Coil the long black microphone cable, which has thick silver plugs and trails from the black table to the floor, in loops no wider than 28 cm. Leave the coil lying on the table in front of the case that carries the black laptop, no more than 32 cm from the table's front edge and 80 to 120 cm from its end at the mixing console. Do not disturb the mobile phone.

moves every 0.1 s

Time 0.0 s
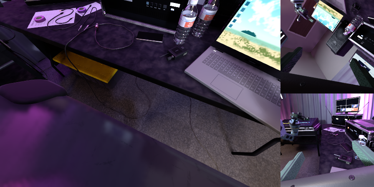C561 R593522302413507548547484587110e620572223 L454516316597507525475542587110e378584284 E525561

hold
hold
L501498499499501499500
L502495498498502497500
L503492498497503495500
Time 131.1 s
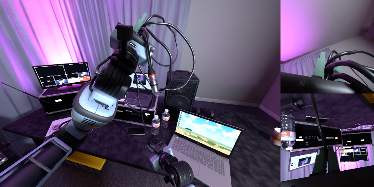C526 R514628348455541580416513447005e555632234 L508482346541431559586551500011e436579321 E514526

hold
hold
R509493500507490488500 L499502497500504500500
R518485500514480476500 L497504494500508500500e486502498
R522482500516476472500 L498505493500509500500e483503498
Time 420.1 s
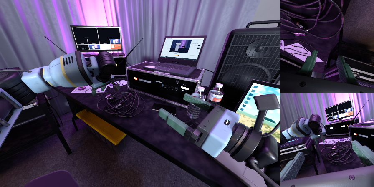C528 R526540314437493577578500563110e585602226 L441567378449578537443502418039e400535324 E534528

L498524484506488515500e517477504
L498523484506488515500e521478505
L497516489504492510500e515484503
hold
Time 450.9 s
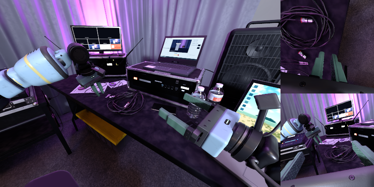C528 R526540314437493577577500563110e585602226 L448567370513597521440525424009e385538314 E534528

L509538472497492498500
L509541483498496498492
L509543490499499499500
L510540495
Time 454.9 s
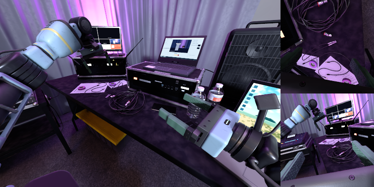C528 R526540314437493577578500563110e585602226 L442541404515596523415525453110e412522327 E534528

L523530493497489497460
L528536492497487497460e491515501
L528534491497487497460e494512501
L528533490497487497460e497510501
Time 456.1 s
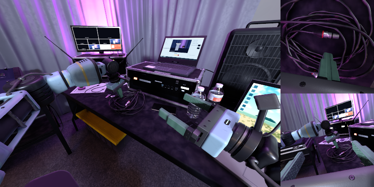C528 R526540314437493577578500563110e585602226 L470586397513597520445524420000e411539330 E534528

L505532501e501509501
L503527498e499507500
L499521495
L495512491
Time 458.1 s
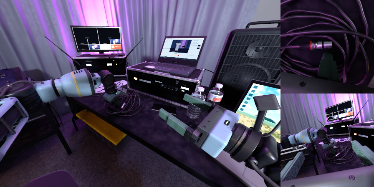C528 R526540314437493577578500563110e585602226 L466597388513597520444524420000e401544326 E534528

L504483508
L501472503
L499466500e501487500
L498466497e501486500
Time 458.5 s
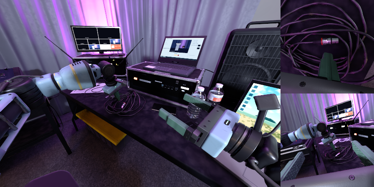C528 R526540314437493577578500563110e585602226 L466584389514597520444524421000e403540327 E534528

L494468489
L489471479
L485473471
L485475469
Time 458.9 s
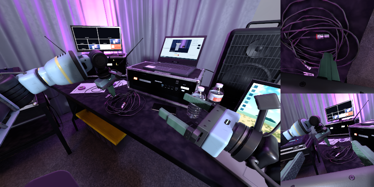C528 R526540314437493577577500563110e585602226 L461571380514597520444525421000e397537323 E534528

L490485480
L496496493
hold
hold
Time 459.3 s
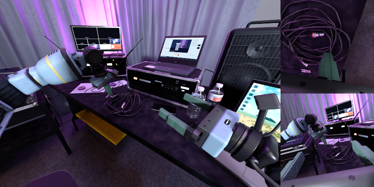C528 R526540314437493577578500563110e585602226 L459569376514597520444524420000e394537321 E534528

L490507481
L480514463
L477518461
L482522468
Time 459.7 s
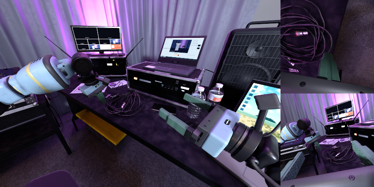C528 R526540314437493577578500563110e585602226 L452575363514597520444525421000e384541314 E534528

L490528480
L496533491
L500533498
L502529502
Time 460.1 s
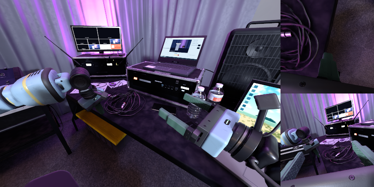C528 R526540314437493577578500563110e585602226 L450589359513597520444524420000e378545308 E534528

L505521507
L508512511
L510506514
L510502515e511496512
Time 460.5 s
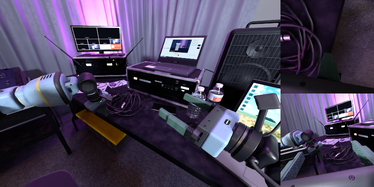C528 R526540314437493577578500563110e585602226 L454594364513597520444524420000e381545312 E534528

L511500514e511495511
L511499514e512495511
L510500514
L509499514
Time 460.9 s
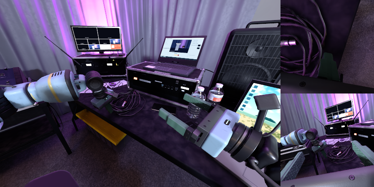C528 R526540314437493577578500563110e585602226 L458594370513597520444524420000e387543316 E534528

L506500508
L502500503
hold
hold
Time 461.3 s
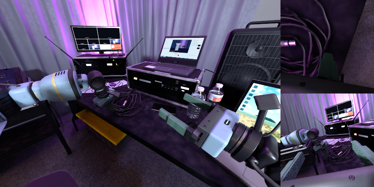C528 R526540314437493577578500563110e585602226 L459594371513597520444524420000e389543318 E534528

L495499494
L491499487
L489498485
L490496486500500500510
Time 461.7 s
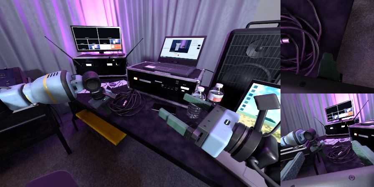C528 R526540314437493577578500563110e585602226 L456593366514597520444524420000e385544315 E534528

L491484490500500500508
L493471494500500500506
L494464497
L494462502500501501522
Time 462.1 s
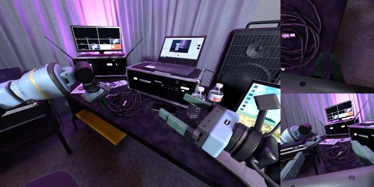C528 R526540314437493577578500563110e585602226 L452580364514597520444525421018e382543312 E534528

L493463515501505501500
L492465529502509502525
L490467535502510503500e516487512
L490468537502511503525e518485512
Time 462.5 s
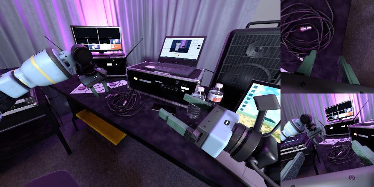C528 R526540314437493577578500563110e585602226 L449565376514597521434525429057e387539316 E534528

L490468537503511503500
L490468538504511503526
L490467538504511502500
L490467537503511503526
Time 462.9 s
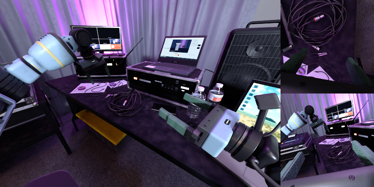C528 R526540314437493577578500563110e585602226 L444550393515596522422525443097e397532322 E534528

L491470535503510503500
L492473533503509503500
L493481524502507502500
L497491511
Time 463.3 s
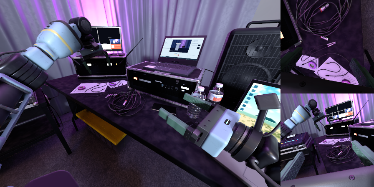C528 R526540314437493577578500563110e585602226 L441540404515596522415524454110e412523327 E534528

hold
hold
hold
hold
L500515504500495498474
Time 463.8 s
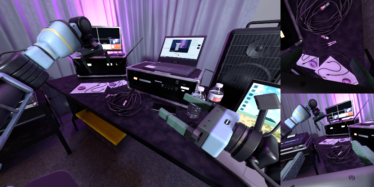C528 R526540314437493577578500563110e585602226 L441540404515596523415524454110e413523327 E534528

L500530507499489496460e488513499
L499536509498487496460
L501535509499487496460
L501535508499487495460
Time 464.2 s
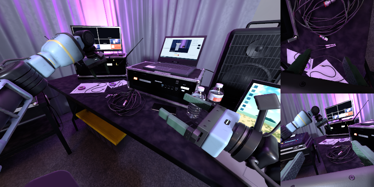C528 R526540314437493577578500563110e585602226 L441554408516596524426528439066e409529327 E534528

L500534508498487495460
L500535509498487495460
L501535508499488496463
L500533507499491497500
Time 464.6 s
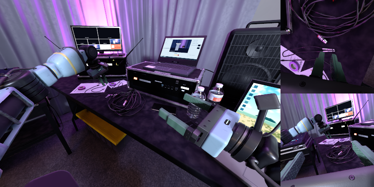C528 R526540314437493577578500563110e585602226 L441570412517595525441530425008e407536328 E534528

L501532505499495498500
L502532504500498499500e497509499
L502531503
L502529503
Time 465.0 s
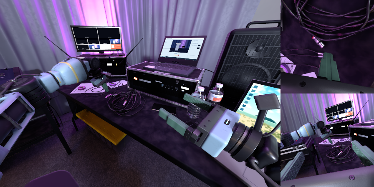C528 R526540314437493577578500563110e585602226 L442584414518595526446531422000e406541328 E534528

L503527501
L507520498
L510512494
L513505492
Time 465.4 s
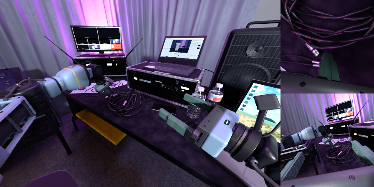C528 R526540314437493577578500563110e585602226 L445593413518595526445531422000e406544328 E534528

L514501492
L515499492
L515499492
L515500492
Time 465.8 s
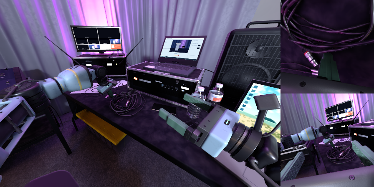C528 R526540314437493577578500563110e585602226 L451593409517595526446531422000e405545328 E534528

L514500492
L509500495
hold
hold
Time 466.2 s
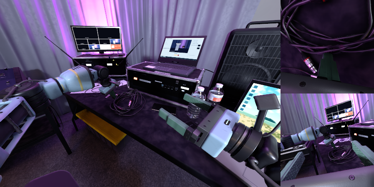C528 R526540314437493577578500563110e585602226 L455593407517595526445531422000e405545328 E534528

hold
L493499504
L486496508500500500510
L485486506500500500507e499492500
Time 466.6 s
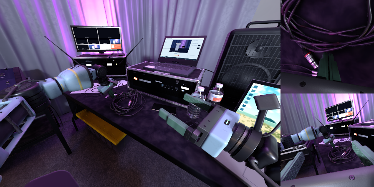C528 R526540314437493577578500563110e585602226 L451592409517595526445531422008e405545328 E534528

L488475503500500500510
L490465500
L492461498500501500526
L493459497500505502500
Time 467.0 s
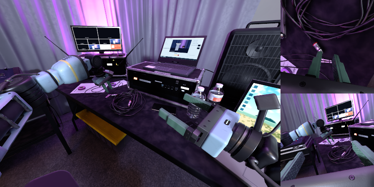C528 R526540314437493577578500563110e585602226 L447576409518595525444531423031e405540327 E534528

L493458496501510504534
L493458495502513505500
L493458495502514505538e505481498
L494459495502514505500
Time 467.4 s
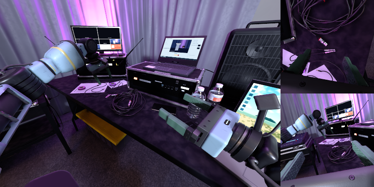C528 R526540314437493577578500563110e585602226 L444558407517596524428529437080e407532327 E534528

L493459495502514505537
L493459495501514505500
L493461495501513505500
L497476497501508503500
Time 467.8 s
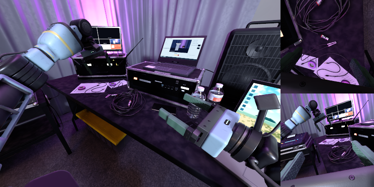C528 R526540314437493577578500563110e585602226 L441540405515596523415525453110e412524327 E534529

L499493499501503501500
hold
hold
hold
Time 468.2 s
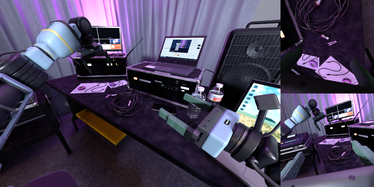C528 R526540314437493577578500563110e585602226 L441540404515596523414525454110e412523327 E534528

hold
hold
hold
hold
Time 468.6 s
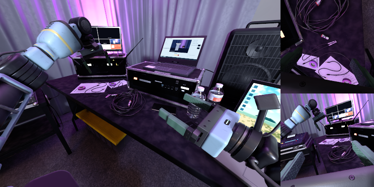C528 R526540314437493577578500563110e585602226 L441540404515596523415525454110e412523327 E534528

hold
hold
hold
hold
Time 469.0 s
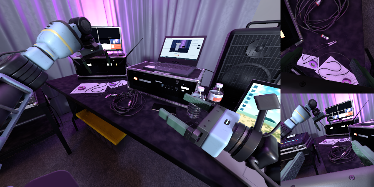C528 R526540314437493577578500563110e585602226 L441540404515596523415525454110e412523327 E534528

done
